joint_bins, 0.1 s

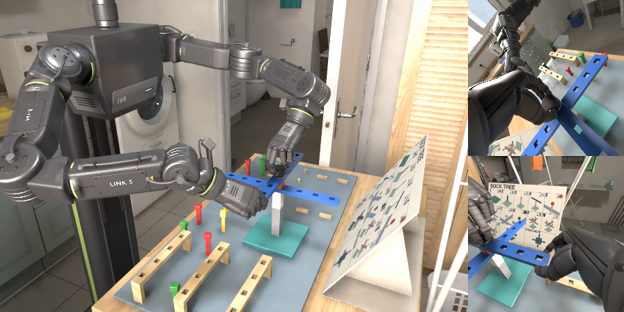R joints 43 53 -49 97 71 -42 45, 585 -183 1037, 1 64 -77, 100 -2 0, 14, tips 12 20 104, 13 56 105, 6 38 52, -9 36 47, -18 35 42. L joints 84 4 -89 41 122 -76 -78, 587 -39 1059, 0 0 -100, 32 95 0, 25, tips 12 -20 104, 20 -58 105, 5 -58 105, -9 -36 47, -18 -35 43. Torso joints 832. Base. Camera 860 -811 1476, -41 80 -43, 89 45 -2

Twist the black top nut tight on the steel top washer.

128 128 128 128 128 128 128 0 128 128 128 128 128 128 128 128 128 128 128 128 128 128 128 132 142 120 159 116 158 176 81 128 131 128 128 127 128 128 127 128 128 128 128 128 128 128 128 128 128 128
